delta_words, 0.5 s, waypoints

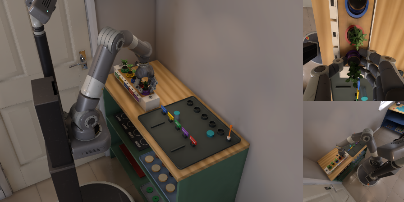R -38 1203 1626, 4 100 2, 87 -4 49, 34, tips 0 -29 175, 30 24 177, 0 29 179, -30 25 177. Base. Camera 1309, 0 62 78, 100 0 0

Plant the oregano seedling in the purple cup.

R down 2 tipaway 0 open 5t500497500i500503500m500502500r500503500 B500500500
